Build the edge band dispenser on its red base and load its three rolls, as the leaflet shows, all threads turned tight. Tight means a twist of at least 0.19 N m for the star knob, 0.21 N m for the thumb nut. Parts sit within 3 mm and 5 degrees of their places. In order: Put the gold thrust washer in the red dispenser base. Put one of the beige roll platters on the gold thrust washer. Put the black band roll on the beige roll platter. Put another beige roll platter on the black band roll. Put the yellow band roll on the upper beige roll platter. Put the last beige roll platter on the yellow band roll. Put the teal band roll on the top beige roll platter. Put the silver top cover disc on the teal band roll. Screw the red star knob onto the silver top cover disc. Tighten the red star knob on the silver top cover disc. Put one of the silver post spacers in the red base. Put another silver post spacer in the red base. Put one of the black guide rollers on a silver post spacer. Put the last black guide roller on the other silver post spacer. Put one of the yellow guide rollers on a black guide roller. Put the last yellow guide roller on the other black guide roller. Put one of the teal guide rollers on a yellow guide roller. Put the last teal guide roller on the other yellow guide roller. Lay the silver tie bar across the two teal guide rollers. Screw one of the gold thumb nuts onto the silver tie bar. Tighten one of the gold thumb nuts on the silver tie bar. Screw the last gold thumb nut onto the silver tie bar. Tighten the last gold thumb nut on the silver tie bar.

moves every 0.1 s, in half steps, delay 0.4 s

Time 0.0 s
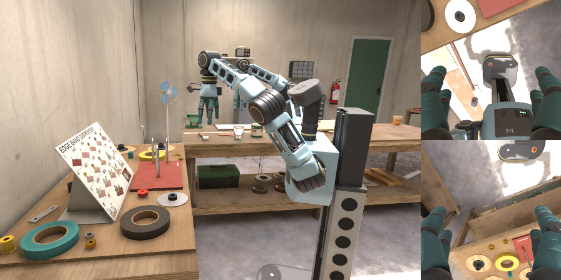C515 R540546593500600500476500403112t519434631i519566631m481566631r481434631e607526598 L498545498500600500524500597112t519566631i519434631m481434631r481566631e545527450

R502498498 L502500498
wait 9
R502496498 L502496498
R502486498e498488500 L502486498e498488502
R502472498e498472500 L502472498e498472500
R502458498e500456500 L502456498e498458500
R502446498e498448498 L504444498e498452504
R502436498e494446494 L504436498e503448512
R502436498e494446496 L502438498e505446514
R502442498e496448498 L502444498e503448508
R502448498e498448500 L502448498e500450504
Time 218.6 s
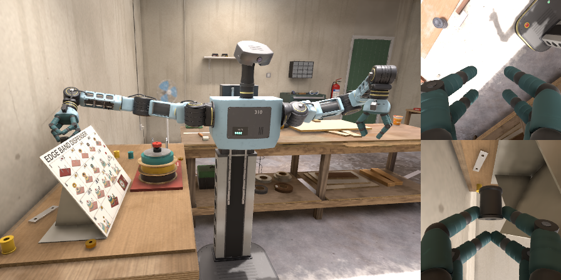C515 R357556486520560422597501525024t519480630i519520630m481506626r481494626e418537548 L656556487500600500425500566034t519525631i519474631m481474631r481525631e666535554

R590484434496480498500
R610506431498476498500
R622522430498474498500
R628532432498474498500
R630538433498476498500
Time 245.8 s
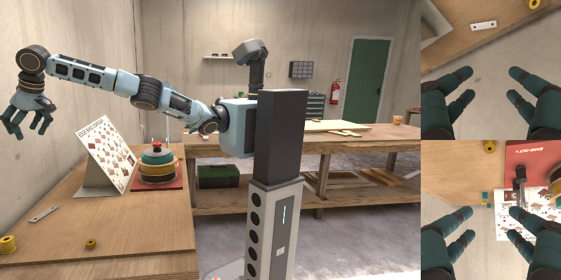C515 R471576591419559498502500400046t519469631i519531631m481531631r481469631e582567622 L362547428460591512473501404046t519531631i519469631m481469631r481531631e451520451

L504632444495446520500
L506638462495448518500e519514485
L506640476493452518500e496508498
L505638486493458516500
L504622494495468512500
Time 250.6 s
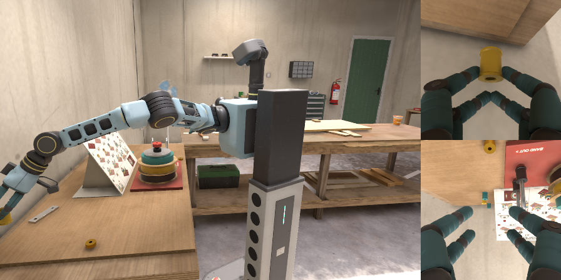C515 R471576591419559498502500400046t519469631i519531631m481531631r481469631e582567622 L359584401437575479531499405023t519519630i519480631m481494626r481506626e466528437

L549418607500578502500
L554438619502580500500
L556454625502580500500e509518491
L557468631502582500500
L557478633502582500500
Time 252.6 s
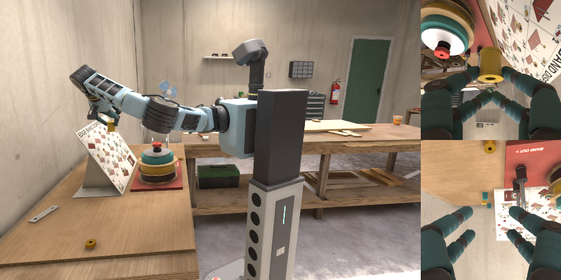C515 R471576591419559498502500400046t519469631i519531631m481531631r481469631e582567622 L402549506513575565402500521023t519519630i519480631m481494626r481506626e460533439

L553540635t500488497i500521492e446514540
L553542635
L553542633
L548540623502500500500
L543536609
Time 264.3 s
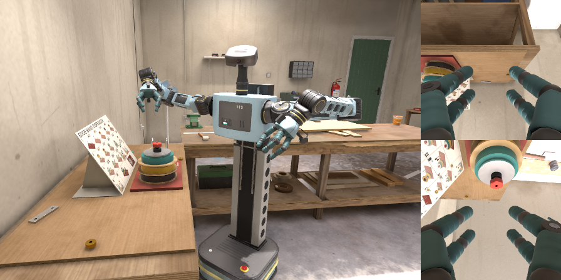C515 R422540555516570430598500522046t519469631i519531631m481531631r481469631e434542655 L547564457434574492512500401046t519531631i519469631m481469631r481531631e642536509

R387500585534536500500
R389520581532534498500e488488469 Le500502500
R393542579530530498500e499482492
R401568575522522499500
R412590568514514499500
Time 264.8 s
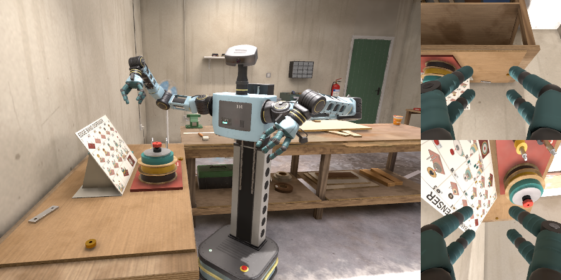C515 R396536574498586449600499494046t519469631i519531631m481531631r481469631e427545643 L547565457434575492512500401046t519531631i519469631m481469631r481531631e642536510

R428610557
R441622546
R454632537
R464638528
R475642522500502502500
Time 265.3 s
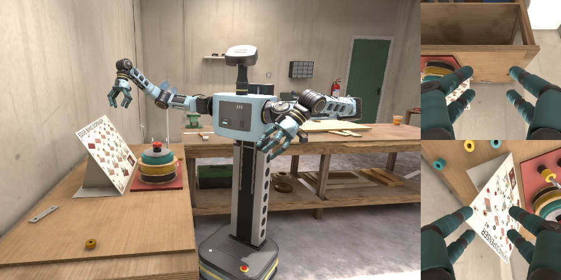C515 R373549590493593464597499477046t519469631i519531631m481531631r481469631e428544646 L547564457434574492513500401046t519531631i519469631m481469631r481531631e642536510

R483642517
R489640513500502502500
R495632508
R498610506
R500584504
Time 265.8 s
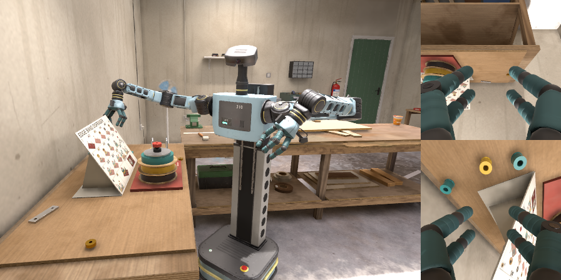C515 R364579597492593465597499477046t519469631i519531631m481531631r481469631e433544654 L547564457434575492512500401046t519531631i519469631m481469631r481531631e642536509

R502548502
R502522502
hold
hold
hold
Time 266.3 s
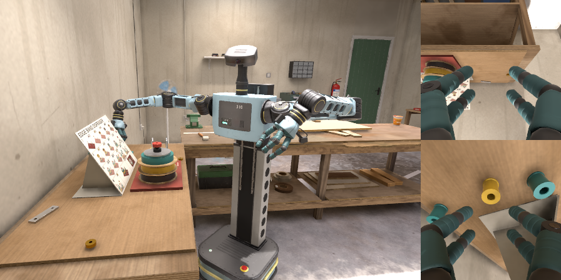C515 R363604598492593465597500476046t519469631i519531631m481531631r481469631e434545655 L547564457434575492512500401046t519531631i519469631m481469631r481531631e642536509

hold
hold
R504498500
R506496498
hold
R504498498
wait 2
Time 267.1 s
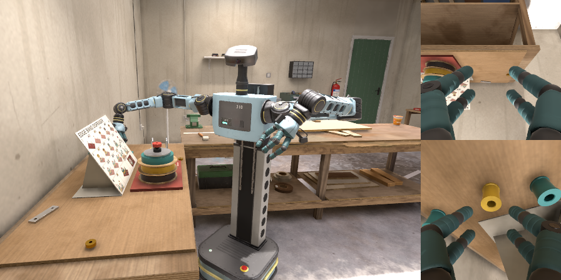C515 R363605598492593465597500476046t519469631i519531631m481531631r481469631e434545655 L547564457434575492512500401046t519531631i519469631m481469631r481531631e642536509

hold
R500518496
R497536492
R497544492
R498540496
R500524498
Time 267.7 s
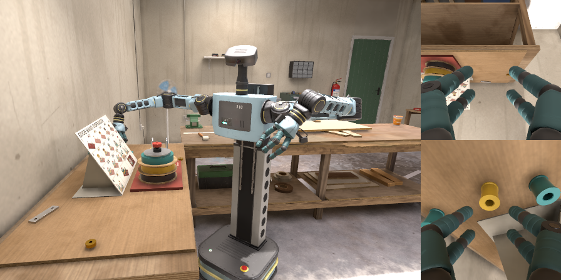C515 R363605597491593465597500476046t519469631i519531631m481531631r481469631e434545655 L547564457434575492512500401046t519531631i519469631m481469631r481531631e642536509

hold
hold
hold
hold
Rt500512500i500488500m500488500r500512500
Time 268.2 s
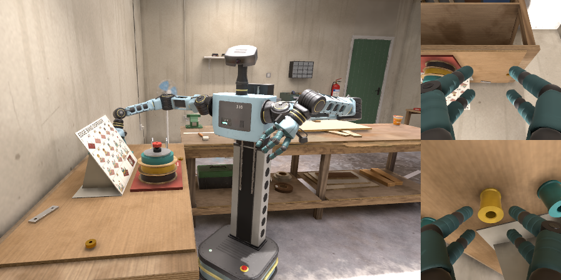C515 R362613596492593465597500476046t519469631i519531631m481531631r481469631e432548653 L547564457434575492512500401046t519531631i519469631m481469631r481531631e642536510

hold
Rt500512500i500488500m500488500r500512500
Rt500502499i500497499m500497499r500503499
Rt500505498i500490497m500492497r500507497
R502500502t500510496i500483493m500486494r500513494
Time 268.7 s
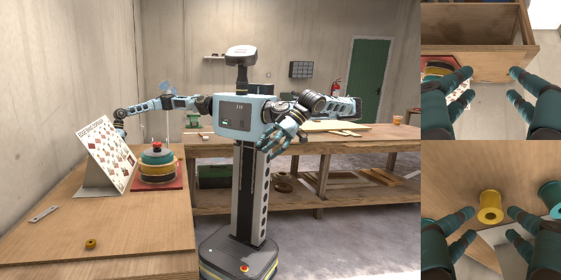C515 R363613596492593465597500476030t519478631i519524631m481524631r481476631e432547653 L547564457434575492512500401046t519531631i519469631m481469631r481531631e642536509

Rt500512496i500480493m500484494r500515494
Rt500514495i500480492m500487495r500513495
Ri500480493m500493498r500507498
hold
Rt500513496
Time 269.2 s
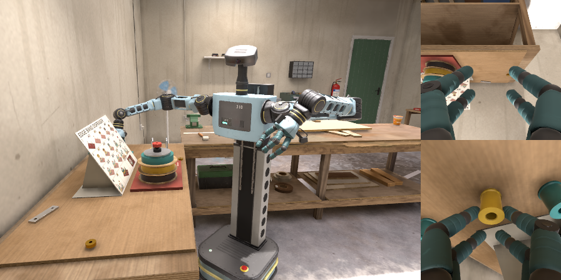C515 R363614596492593465597500476025t519480631i519521631m481508627r481491627e432547653 L547564457434575492512500401046t519531631i519469631m481469631r481531631e642536509

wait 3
R502486502
R502464502
R504432502
R508398501
R518374501500494500500
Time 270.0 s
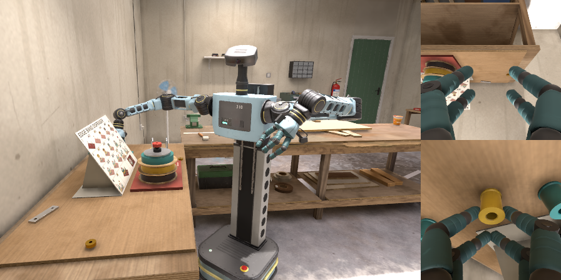C515 R363613596492593465597500476025t519480630i519521631m481506627r481493626e432547653 L547564457434575492512500401046t519531631i519469631m481469631r481531631e642536509

R532362502500482500500
R552366503500470500500e509490517
R572380505500462500500
R596400504500454498500
R619424504500446498500
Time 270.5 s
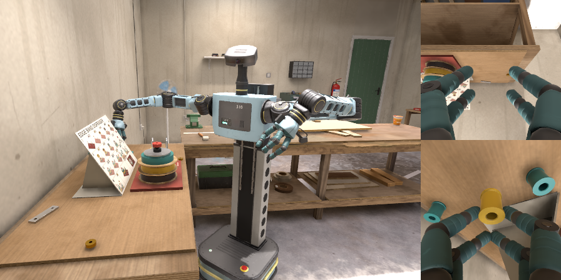C515 R364595596492593465598500478025t519480630i519521631m481506627r481493626e434543656 L547564457434575492512500401046t519531631i519469631m481469631r481531631e642536510

R634444499500440498500
R644460495500436498500
R647472484500434498500
R649480472500434496500
R643488457500434496500e504506506
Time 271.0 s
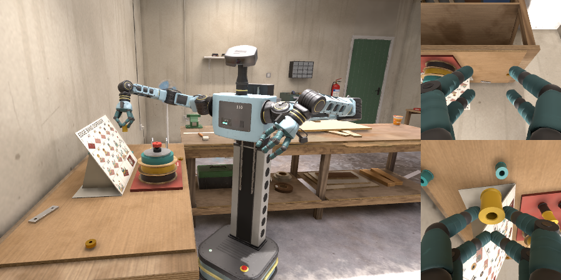C515 R383572597503593464600501510025t519480630i519521631m481506627r481493626e441539663 L547564457434575492512500401046t519531631i519469631m481469631r481531631e642536509

R638494441500436496500e481516485
R631500425500438496500
R623504414500440498500
R614508408500446498500
R602512407500454498500
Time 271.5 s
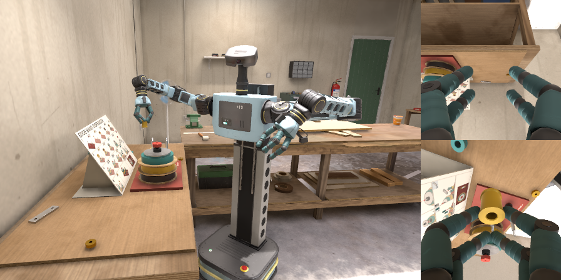C515 R415566591519594470584501555025t519480630i519521631m481506627r481493626e445538667 L547564457434575492512500401046t519531631i519469631m481469631r481531631e642536509

R583512422498466496500
R559514444498478496500
R534510470498488498500
R517506487
hold
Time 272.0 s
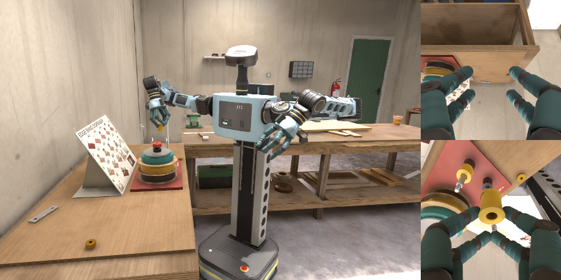C515 R440568572529594481555500583025t519480630i519521631m481506627r481493626e431545651 L547565457434575492513500401046t519531631i519469631m481469631r481531631e642536509

hold
hold
hold
hold
R500500504
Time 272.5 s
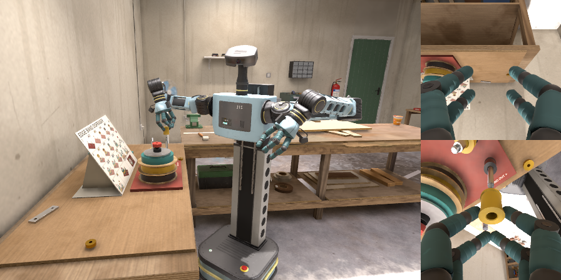C515 R446570566531593483549500587025t519480630i519521631m481506627r481493626e429546646 L547564457434575492512500401046t519531631i519469631m481469631r481531631e642536509

hold
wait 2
R500516502
R502534502
R502546502
R502552502
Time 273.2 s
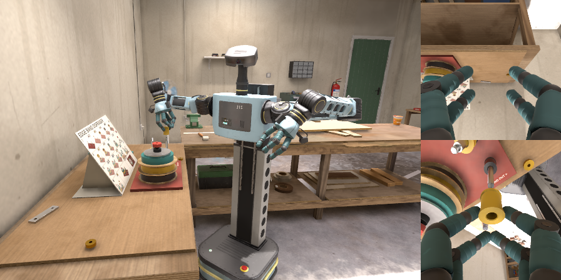C515 R446570566531593483549500587025t519480630i519521631m481506627r481493626e429546647 L547564457434575492512500401046t519531631i519469631m481469631r481531631e642536509

R500562502
R500574502
R500582502
R500580504
R502568504
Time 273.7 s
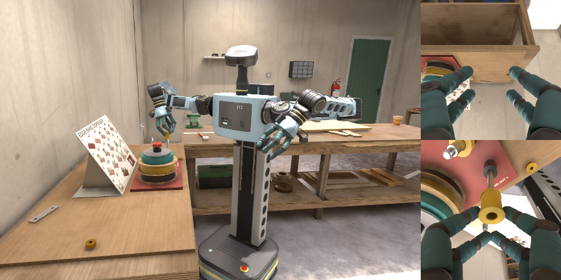C515 R446578566531593483549500587025t519480630i519521631m481506627r481493626e430546650 L547564457434575492512500401046t519531631i519469631m481469631r481531631e642536509

R502550504
R500530502
hold
hold
hold
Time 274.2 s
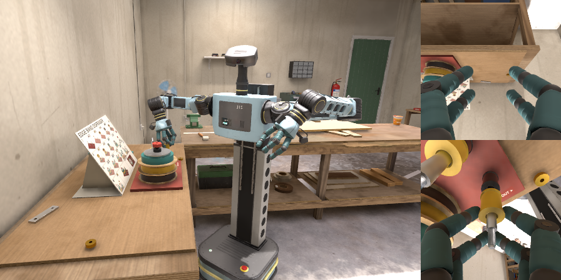C515 R446595566532593483549500587025t519480630i519521631m481506627r481493626e432547652 L547564457434575492512500401046t519531631i519469631m481469631r481531631e642536509

Rt500509497i500484494m500497498r500504498
Rt500503499i500494498m500499499r500501499
Rt500499500i500501500m500501500r500499500
Rt500497500i500503500m500503500r500497500
Rt500495500i500505500m500505501r500495501
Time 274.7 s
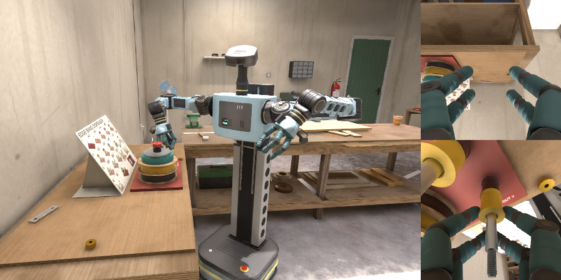C515 R446598566531593483549500587025t519480630i519521631m481506627r481493626e432547652 L547564457434575492512500401046t519531631i519469631m481469631r481531631e642536509

Rt500488500i500512500m500518503r500482503
Rt500491500i500508500m500519503r500481503
Rt500495500i500504500m500517503r500484503
Rm500510502r500490502
Rm500506501
